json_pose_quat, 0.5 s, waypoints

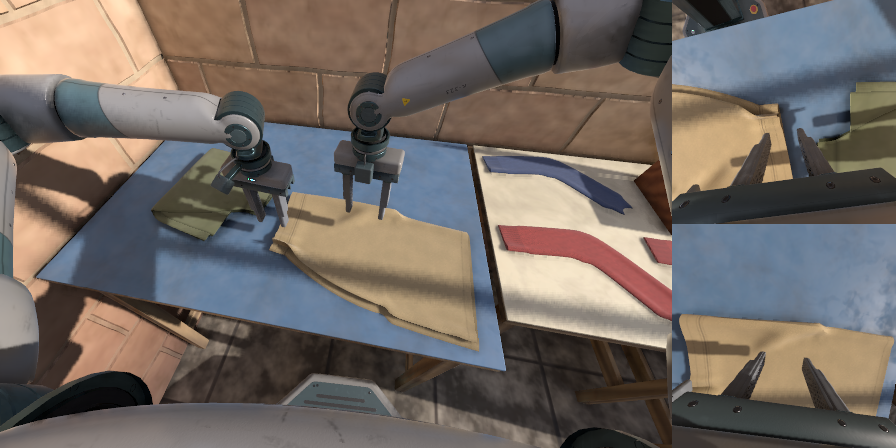R 544 -20 80, -3 -4 -100, -22 -97 5, 67. L 509 198 64, 3 0 -100, 16 99 0, 48. Base. Head 6 53. Camera 130 9 563, 60 6 -80, 10 -100 0
{"right": {"position": [0.544, -0.020, 0.080], "rotation": [0.023, 0.993, -0.113, -0.010], "gripper": 0.067}, "left": {"position": [0.509, 0.198, 0.064], "rotation": [0.014, 0.081, 0.997, 0.001], "gripper": 0.048}, "base": [0.000, 0.000, 0.000], "head": [0.099, 0.918]}

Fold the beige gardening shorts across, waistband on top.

{"right": {"position": [0.604, 0.056, 0.074], "rotation": [0.049, 0.996, -0.065, -0.023], "gripper": 0.048}, "left": {"position": [0.495, 0.209, 0.027], "rotation": [0.016, 0.061, 0.998, 0.001]}}
